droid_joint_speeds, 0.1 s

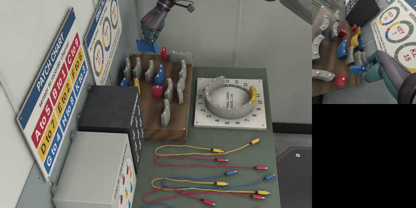R joints 42 83 77 36 -36 63 -82, 761 -176 106, 25 -1 -97, 50 86 12, 3, tips 15 34 124, 16 59 125, 7 44 66, -9 40 58, -21 40 53. Torso joints 704. Base. Camera 522 1101 1064, 13 -69 -71, -99 -12 -7

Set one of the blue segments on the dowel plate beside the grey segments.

[0.72, -0.29, -0.05, 1.34, 0.02, -0.53, 0.33, 1.00, 0.000, 0.000, 0.000, 0.000, 0.000, 0.000, 0.000, 0.000, 0.000, 0.000, 0.000, 0.000, 0.000, 0.000, 0.000, 0.000, 0.000, 0.000, 0.00]
